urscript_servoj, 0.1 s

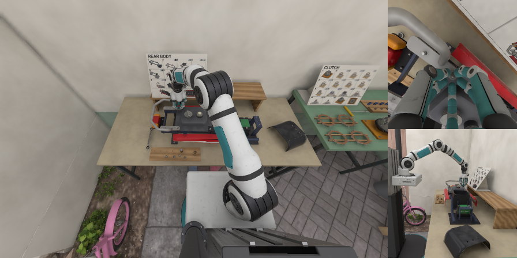R joints -25 50 71 2 55 128, 670 298 205, 4 5 -100, -24 -97 -6, 21, tips 0 -19 146, 18 -5 146, 11 15 146, -11 15 146, -18 -6 146. Torso joints 713. Base. Head 0 57. Camera 13 189 906, 54 0 -84, 0 -100 0
servoj([-0.4421, 0.8802, 1.2377, 0.0355, 0.9666, 2.2349])
rq_move(221)
set_thumb([0.000, -0.019, 0.146])
set_index([0.018, -0.005, 0.146])
set_middle([0.011, 0.015, 0.146])
set_ring([-0.011, 0.015, 0.146])
set_little([-0.018, -0.006, 0.146])
set_torso([0.713])
set_base([0.000, 0.000, 0.0000])
set_head([0.0013, 0.9957])

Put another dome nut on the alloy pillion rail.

servoj([-0.4470, 0.8496, 1.2606, 0.0365, 0.9762, 2.2046])
set_thumb([0.000, -0.019, 0.147])
set_base([0.000, 0.000, 0.0002])
